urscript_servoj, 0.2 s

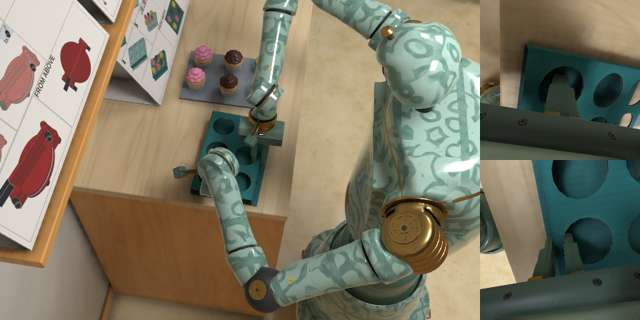R joints 114 29 -129 120 -105 48 -15, 387 -81 25, -1 26 -97, 100 -1 -1, 13. L joints 64 19 -68 95 -148 91 37, 503 -9 17, 17 -38 -91, -6 -93 37, 0. Torso joints 310. Base. Camera 354 730 1326, 5 -52 -85, -99 -14 2
servoj([1.9822, 0.5039, -2.2486, 2.0966, -1.8267, 0.8398, -0.2691]) # right
rq_move(225) # right
servoj([1.1250, 0.3385, -1.1872, 1.6497, -2.5845, 1.5853, 0.6506]) # left
rq_move(255) # left
set_torso([0.310])
set_base([0.000, 0.000, 0.0000])

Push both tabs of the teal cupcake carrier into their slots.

servoj([1.9746, 0.5000, -2.2459, 2.0709, -1.8023, 0.8413, -0.3058]) # right
rq_move(255) # right
servoj([1.1207, 0.3364, -1.1884, 1.6413, -2.5839, 1.5801, 0.6472]) # left
set_base([0.000, 0.000, 0.0001])
